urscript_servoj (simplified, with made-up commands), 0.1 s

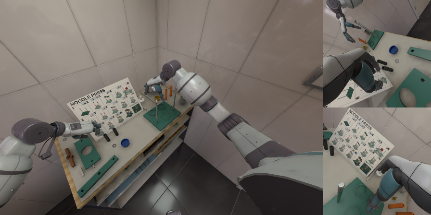R joints 52 32 -34 97 56 -79 -8, 730 -128 1035, -1 0 -100, 71 71 0, 119, tips 21 -14 152, 30 130 154, 6 130 155. L joints 15 53 -10 123 65 -67 -46, 547 295 977, 34 14 -93, -32 95 3, 35, tips 22 -30 153, 33 -86 154, 9 -86 154. Torso joints 558. Base. Head -15 46. Camera 120 -21 1540, 67 -18 -72, -26 -97 0
right: servoj([0.9139, 0.5502, -0.5880, 1.6996, 0.9769, -1.3846, -0.1340])
right: rq_move(0)
right: set_thumb([0.021, -0.014, 0.152])
right: set_index([0.030, 0.130, 0.154])
right: set_middle([0.006, 0.130, 0.155])
left: servoj([0.2701, 0.9253, -0.1812, 2.1457, 1.1346, -1.1721, -0.8063])
left: rq_move(179)
left: set_thumb([0.022, -0.030, 0.153])
left: set_index([0.033, -0.086, 0.154])
left: set_middle([0.009, -0.086, 0.154])
set_torso([0.558])
set_base([0.000, 0.000, 0.0000])
set_head([-0.2607, 0.7983])

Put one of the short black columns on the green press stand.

right: servoj([0.9130, 0.5499, -0.5881, 1.6993, 0.9767, -1.3842, -0.1332])
left: servoj([0.2894, 0.8971, -0.2472, 2.1228, 1.1688, -1.1218, -0.9864])
left: rq_move(172)
left: set_thumb([0.021, -0.028, 0.153])
left: set_index([0.033, -0.088, 0.154])
left: set_middle([0.009, -0.088, 0.154])
set_base([0.000, 0.000, 0.0001])
